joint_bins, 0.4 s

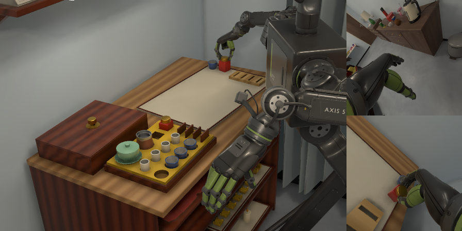R joints 107 123 -114 60 113 -45 -41, 115 -798 876, 5 -1 -100, 84 -54 4, 29, tips 15 22 124, 24 66 126, 6 66 125, -10 42 56, -22 42 51. L joints 60 113 -47 122 84 -67 41, 339 488 1098, 0 0 -100, -92 -38 0, 96, tips 15 12 123, 21 -106 124, 4 -106 125, -13 -107 122, -28 -104 102. Torso joints 424. Base. Camera 497 1296 1750, -5 -87 -49, -99 9 -6

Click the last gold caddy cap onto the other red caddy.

128 128 128 128 128 128 128 91 126 107 133 129 140 131 128 138 131 128 128 127 128 128 128 128 128 128 128 128 128 128 255 128 128 128 128 128 128 128 128 128 128 128 128 128 128 128 128 128 128 128
